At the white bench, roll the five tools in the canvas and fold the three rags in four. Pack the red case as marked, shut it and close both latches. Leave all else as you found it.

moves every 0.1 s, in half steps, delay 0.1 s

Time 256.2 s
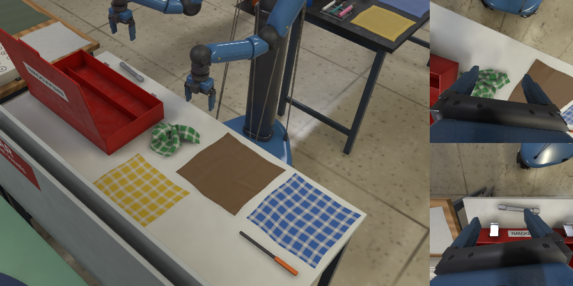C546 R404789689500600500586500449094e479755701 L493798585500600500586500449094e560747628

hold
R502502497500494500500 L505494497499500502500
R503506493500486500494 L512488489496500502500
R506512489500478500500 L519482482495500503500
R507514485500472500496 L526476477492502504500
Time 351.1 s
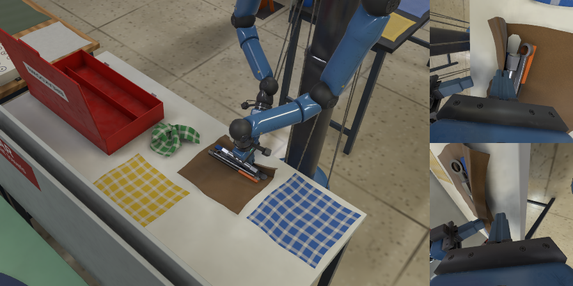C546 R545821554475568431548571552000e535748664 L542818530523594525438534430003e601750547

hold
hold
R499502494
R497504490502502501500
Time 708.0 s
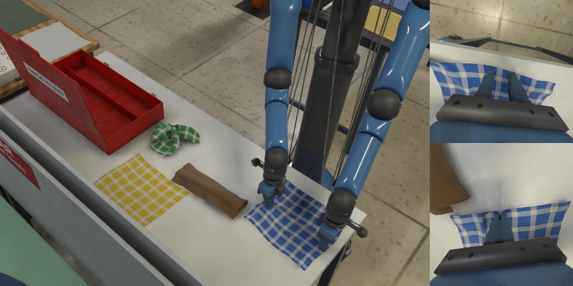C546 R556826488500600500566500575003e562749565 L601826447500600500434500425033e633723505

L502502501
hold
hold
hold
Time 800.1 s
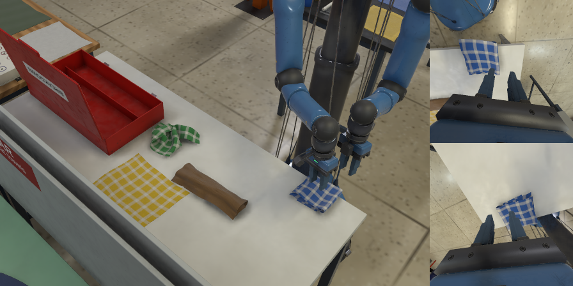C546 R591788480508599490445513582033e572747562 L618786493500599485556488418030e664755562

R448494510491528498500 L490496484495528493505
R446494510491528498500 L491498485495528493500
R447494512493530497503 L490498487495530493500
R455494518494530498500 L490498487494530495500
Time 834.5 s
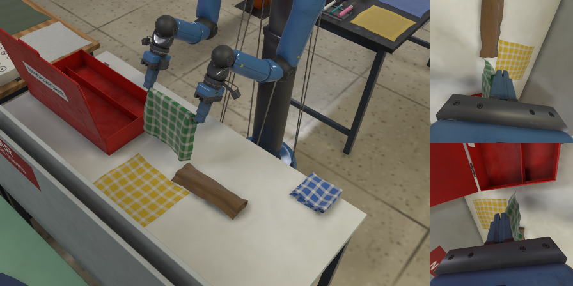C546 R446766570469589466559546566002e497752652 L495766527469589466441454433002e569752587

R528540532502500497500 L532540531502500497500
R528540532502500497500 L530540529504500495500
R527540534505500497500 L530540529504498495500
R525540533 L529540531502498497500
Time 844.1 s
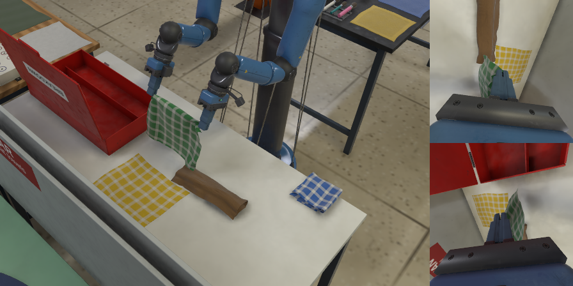C546 R450766562468588465559547566002e497751647 L498766520469588465441453434002e570752584

R523516526 L524516524502500497500
R520516523501500498500 L521516525
R518514522503500500500 L518514522501500498500
R516512518 L515512517501500498500
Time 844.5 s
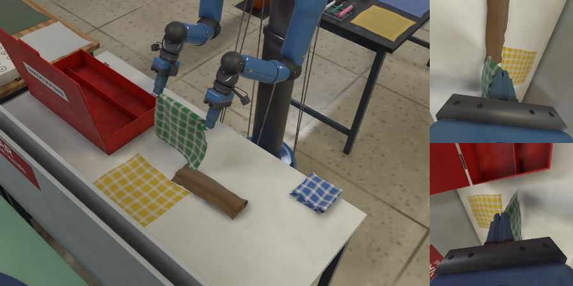C546 R455770568470589466560545566002e500753653 L503770525470589467440455434002e575753589

R513510513501500498500 L513510513501498498500
R505504507
R500500503
hold
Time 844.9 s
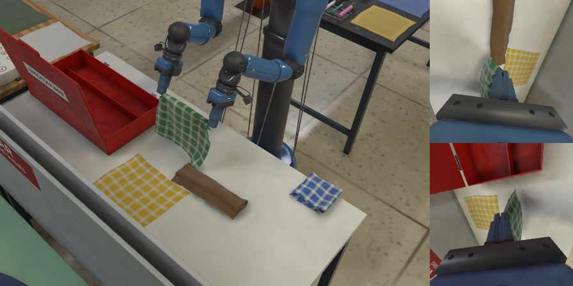C546 R457771570470590467560544567002e501753656 L505771527471590467440456433002e578754592

hold
hold
hold
hold
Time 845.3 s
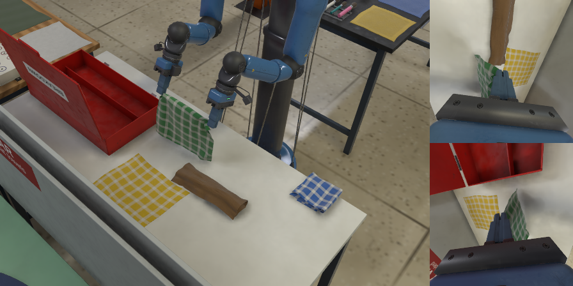C546 R457771570470590467560544567002e501753656 L505771527471590467440456433002e578754591

hold
R500500500
hold
hold
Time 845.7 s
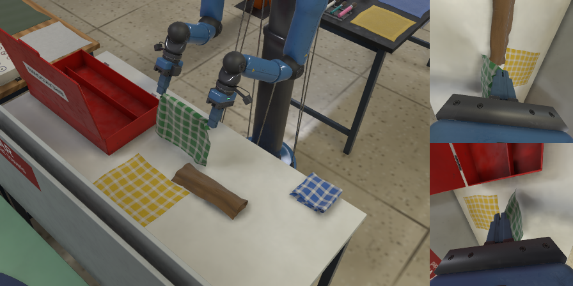C546 R457771570470590467560544567002e501753656 L505771527471590467440456433002e578754591

hold
hold
hold
hold
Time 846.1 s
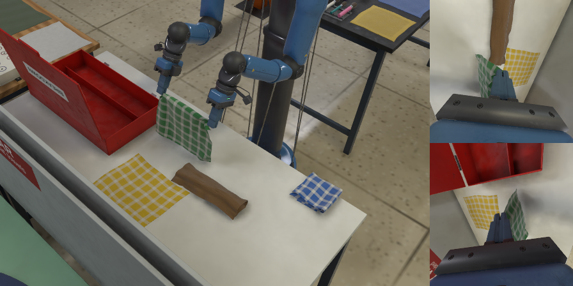C546 R457771570470590467560544567002e501753656 L505771527471590467440456433002e578754591

hold
hold
hold
hold
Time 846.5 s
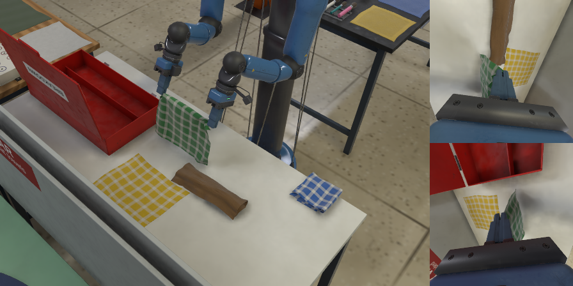C546 R457771570470590467560544567002e501753656 L505771527471590467440456433002e578754591

hold
hold
hold
hold
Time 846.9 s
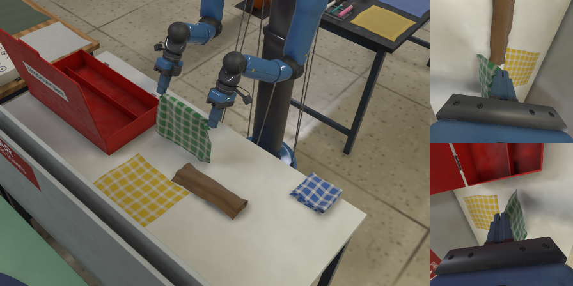C546 R457771570470590467560544567002e501753656 L505771527471590467440456433002e578754591

hold
hold
hold
hold
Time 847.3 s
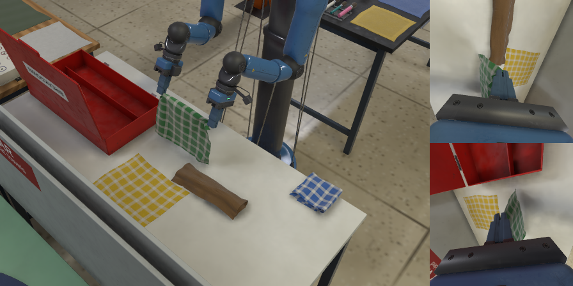C546 R457771570470590467560544567002e501753656 L505771527471590467440456433002e578754591

hold
R510504510501500498500 L511504512501502498500
R520508523 L521508522
R528514532504500498500 L531512532504500498500
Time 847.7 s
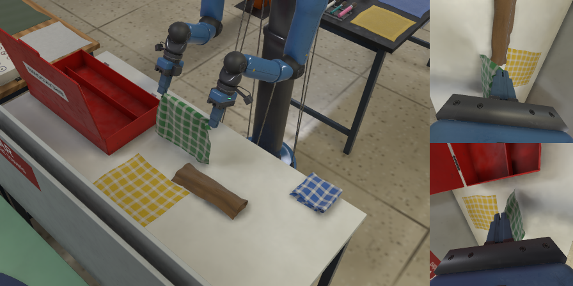C546 R459772571471590468561543567002e502754657 L506772529471590468439457433002e578754592

R533518539504500498500 L536518539504500498500
R534524540504500498500 L534526537502500497500
R533532536504500495500 L531532535502500497500
R528536532504500495500 L529534534505500497500
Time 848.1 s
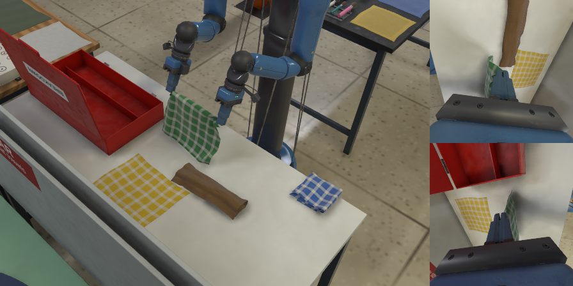C546 R466777580472591470561541568002e505755665 L513777537473591470439459432002e586755598

R526538531504500498500 L529538531505500497500
R528540530504500498500 L526540528502500497500
R526542528504500495500 L526542528502500497500
R525542530504500495500 L528542530504500495500
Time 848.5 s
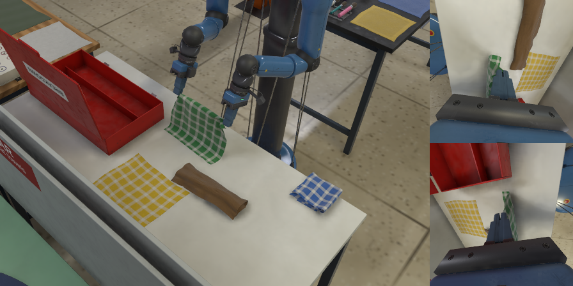C546 R472786586475593473562537569002e509755675 L519786544475593472438463431002e594755605

R525542530502500497500 L526542528505500497500
R526542528504500498500 L526542528504500498500
R526542528505500497500 L526542528502500497500
R525542530504500495500 L526542528504500495500
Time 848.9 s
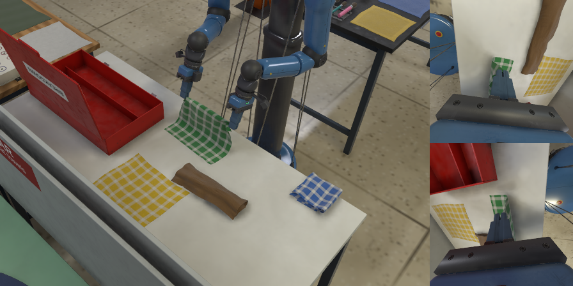C546 R478795593477594475563534570002e511754683 L525795550477594475437466430002e602753610

R525542530504500495500 L527542527505500497500
R526542528505500497500 L526542526505500497500
R524544527507500495500 L524544527505500494500
R523546526508500493500 L524544527506500492500
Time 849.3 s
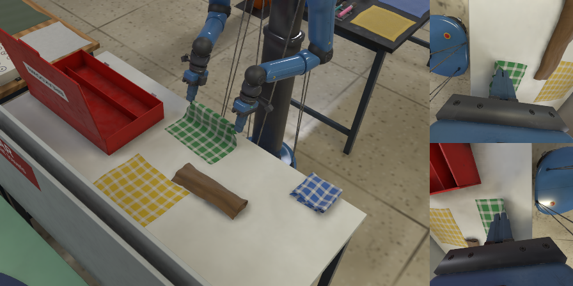C546 R483805599480596479564529571002e511753689 L531805556480596479436471429002e608752614

R521546525510500490500 L524546524510500490500
R523548526512500489500 L523548523512500492500
R521548525512500489500 L521548525513500490500
R520546523514500488500 L518546522513500487500
